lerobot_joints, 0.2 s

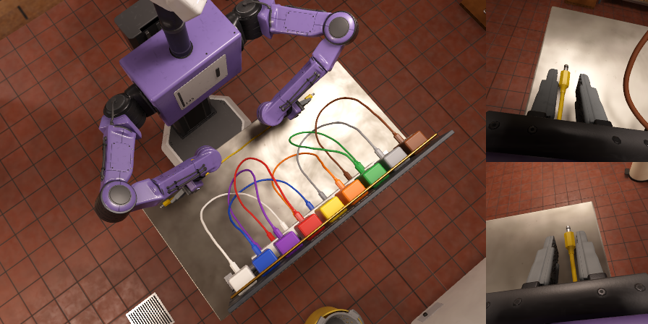R joints 117 37 43 137 33 140 130, 308 -306 61, -3 -82 -58, -100 4 0, 26. L joints 114 35 46 133 28 144 123, 333 291 62, 3 82 -57, 100 -4 -1, 26. Torso joints 735. Base. Camera 592 -210 1345, -17 13 -98, 64 77 -1
{"right_j1.pos": 116.6, "right_j2.pos": 37.5, "right_j3.pos": 42.7, "right_j4.pos": 136.6, "right_j5.pos": 33.0, "right_j6.pos": 140.2, "right_j7.pos": 129.9, "right_grip.pos": 28, "left_j1.pos": 113.8, "left_j2.pos": 35.3, "left_j3.pos": 46.3, "left_j4.pos": 133.1, "left_j5.pos": 27.9, "left_j6.pos": 143.6, "left_j7.pos": 122.8, "left_grip.pos": 28, "t1.pos": 735.3, "forward.pos": 0.0, "left.pos": 0.0, "turn_left.pos": 0.0}

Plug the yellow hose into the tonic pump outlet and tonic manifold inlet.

{"right_j1.pos": 116.1, "right_j2.pos": 38.7, "right_j3.pos": 40.9, "right_j4.pos": 136.6, "right_j5.pos": 31.5, "right_j6.pos": 139.0, "right_j7.pos": 130.3, "right_grip.pos": 28, "left_j1.pos": 112.9, "left_j2.pos": 36.4, "left_j3.pos": 44.9, "left_j4.pos": 132.9, "left_j5.pos": 26.5, "left_j6.pos": 142.4, "left_j7.pos": 123.3, "left_grip.pos": 28, "t1.pos": 735.2, "forward.pos": 0.0, "left.pos": 0.0, "turn_left.pos": 0.0}
